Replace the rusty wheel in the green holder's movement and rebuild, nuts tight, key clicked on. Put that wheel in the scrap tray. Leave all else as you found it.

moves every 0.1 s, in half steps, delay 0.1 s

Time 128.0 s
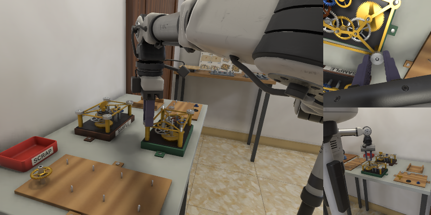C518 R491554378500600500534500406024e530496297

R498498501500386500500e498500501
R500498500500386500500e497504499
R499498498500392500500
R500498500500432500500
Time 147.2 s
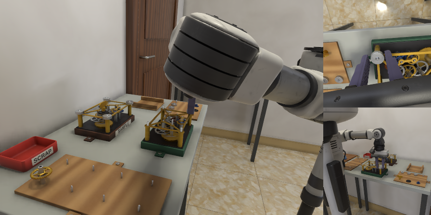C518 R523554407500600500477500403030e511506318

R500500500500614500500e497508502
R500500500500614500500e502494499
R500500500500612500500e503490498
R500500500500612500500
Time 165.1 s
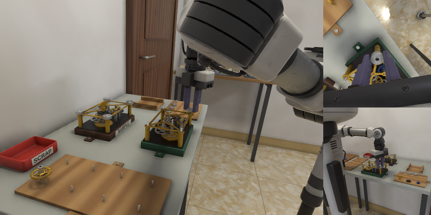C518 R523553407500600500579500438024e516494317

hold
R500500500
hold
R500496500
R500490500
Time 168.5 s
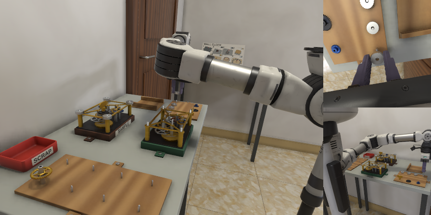C518 R518559479500600500403500523024e505512391

R500534500
R500526500
R500520500
R500516500
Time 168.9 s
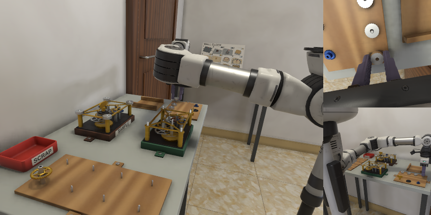C518 R518566479500600500403500523024e504516390

R500516500
R500514500
R500508500
hold
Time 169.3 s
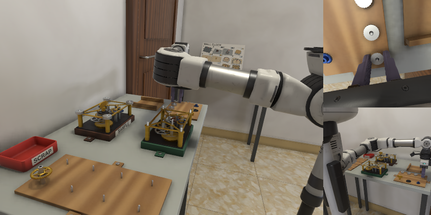C518 R518569479500600500403500523024e504517390

hold
R500502500500500500510
R500502500500500500508
hold
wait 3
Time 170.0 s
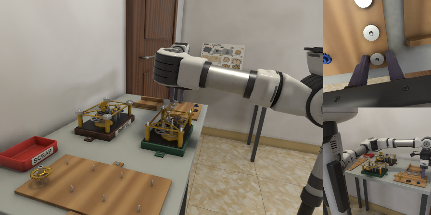C518 R518570479500600500403500523032e504517390

R500496500
R500490500
R500480500
R500472500
R499466491500500500540
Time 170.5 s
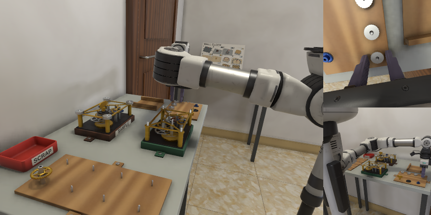C518 R518567479500600500403500523032e504516390

R498462472500500500540
R495462446500502500540
R489464420500502500540e481490426
R487468402500502500540e481494411
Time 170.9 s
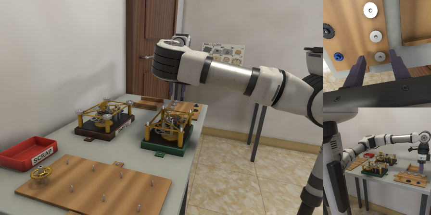C518 R517560473500600500403500524052e503512385

R487470395499502498540
R487472395499502498529e494474395
R486476394e504462391
R488480392e510470390
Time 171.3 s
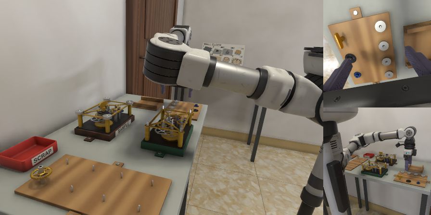C518 R515553451500600501403500525109e500510364

R488482392499502498500e512494393
R486484394
R485486392e530486390
R486488391498502501500e543472389
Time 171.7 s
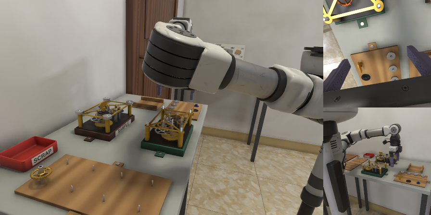C518 R512549428500600501404500526110e502507340

R488490392e546486394
R487494395499502498500
R486498401e554500405
R490506417e557484423
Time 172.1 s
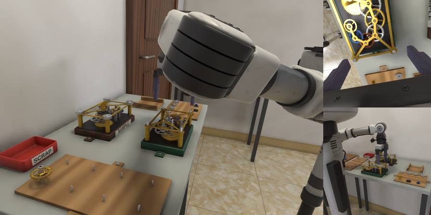C518 R509547405500600500404500528110e512505316

R495512446e538492450
R497512471
R498508489
hold
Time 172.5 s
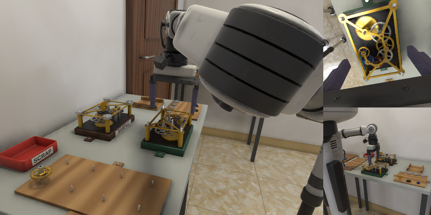C518 R507549393500600500404500528110e520504304

hold
hold
hold
R500508500
R500518500
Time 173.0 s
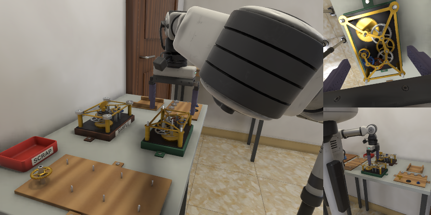C518 R507549392500600500404500528110e521504304

R500526500
R497530499
R497526499
R500520500
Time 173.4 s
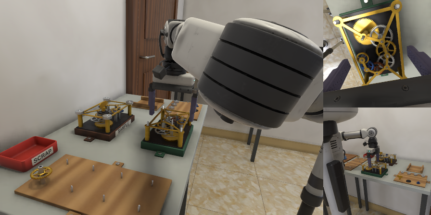C518 R507555392500600500404500528110e520506304

hold
hold
R500500500500500500478
hold
hold
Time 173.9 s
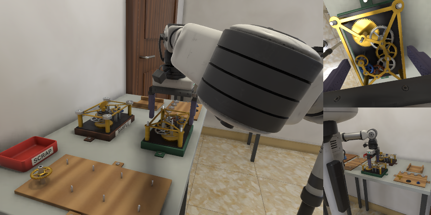C518 R507557392500600500404500528110e520507303

hold
hold
hold
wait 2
R500490500
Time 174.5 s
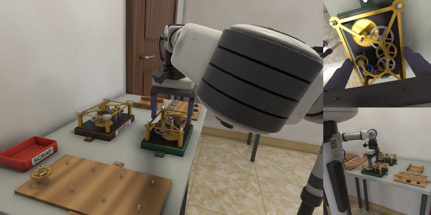C518 R507557392500600500404500528096e520507304

R500480500
R500464500
R499454506
R491460530
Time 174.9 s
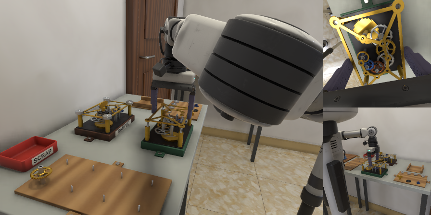C518 R507551392500600500404500528096e520505304

R483474560
R475488587
R472496601
R471502607
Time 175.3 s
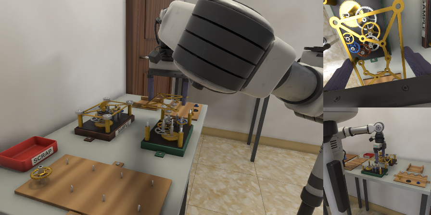C518 R503546406501600500404501528096e514500315

R469506608
R469510608
R469512608
R469514608
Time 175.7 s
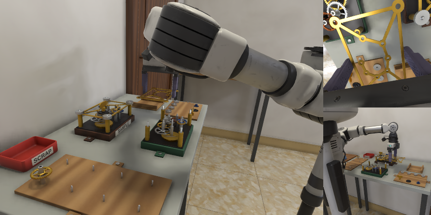C518 R497548430501600499404501528096e505499338

R471516607
R471520607
R470524605501502502500
R471530600
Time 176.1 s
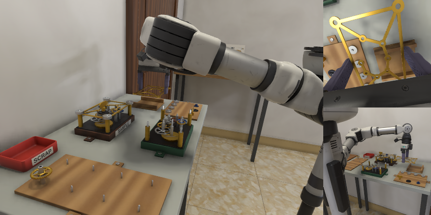C518 R490551453501600499404501528096e502501361

R476532589
R482532563
R488530535
R493518514501500502500
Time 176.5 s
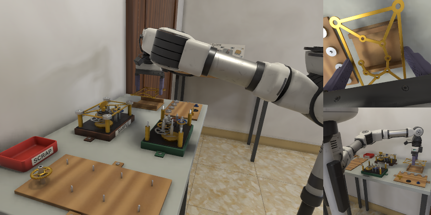C518 R486558469501600500404501528096e503505380

hold
hold
hold
hold
R500510500
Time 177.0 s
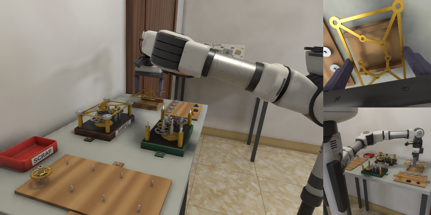C518 R485560470500600500404500528096e503507382

R501522502500498500500
R501530502
R501530502
R500524500
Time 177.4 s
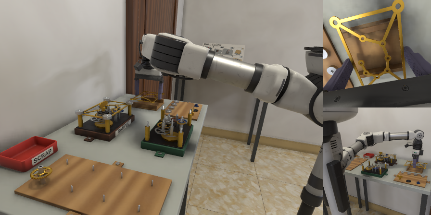C518 R486564470500600500404500527096e503508382

R500518500
hold
R500502500
hold
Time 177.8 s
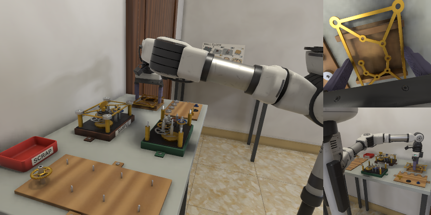C518 R486567470500600500404500527096e502510382

hold
R500504500500500500514
hold
hold
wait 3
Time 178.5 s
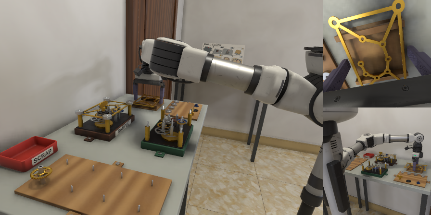C518 R486568470500600500404500527110e502511382

R500490500
R500474500
R503460493500500500460
R508452480500500500460
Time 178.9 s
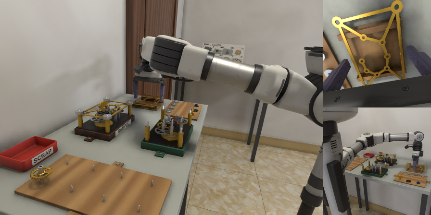C518 R486564470500600500404500527110e503509382

R514450457500500500460
R525452430
R531462411
R536470403499500498460
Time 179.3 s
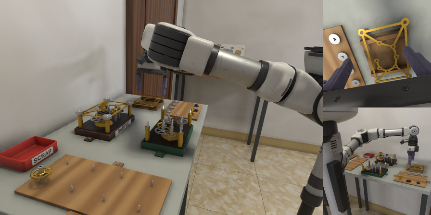C518 R490554459500600500404499528091e502503372

R536476400499500498460
R536482400499500498463
R536486400
R538490399
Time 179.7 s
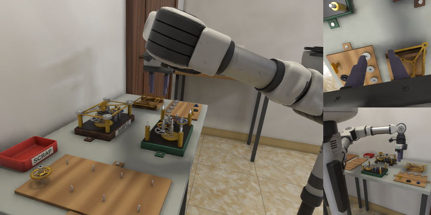C518 R497549438500600500404499528034e503499351

R537492398
R537494398e529508400
R537498398
R537502398
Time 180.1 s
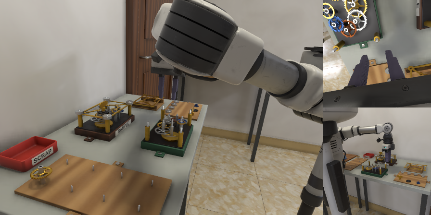C518 R505548416499600500404499528033e508498329

R538506402
R535510409
R527516426
R518520449
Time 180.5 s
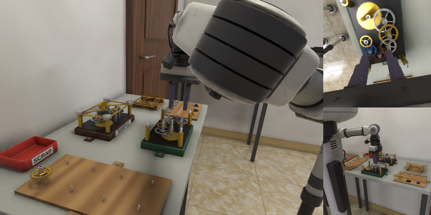C518 R513549396499600500404499527033e518501308

R510516472
hold
hold
hold
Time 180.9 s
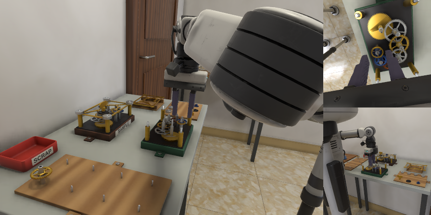C518 R515552391500600500404500528033e523504301

hold
hold
R500514500
R500528500
R500532500
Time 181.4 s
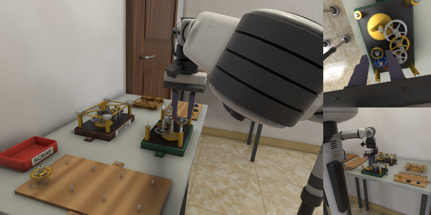C518 R515554390500600500404500528033e522505302

R500528500
R500518500
hold
hold
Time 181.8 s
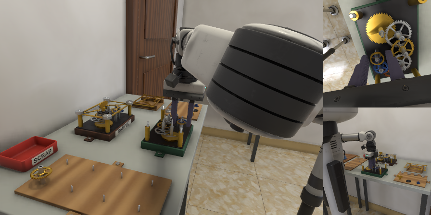C518 R515559391500600500404500527033e522507301

R500498500500502500489
hold
hold
hold
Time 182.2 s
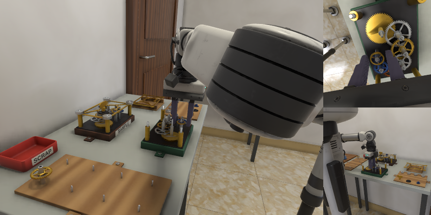C518 R515559390500600500404500528033e522507301

hold
hold
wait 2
R500494500
R500484500
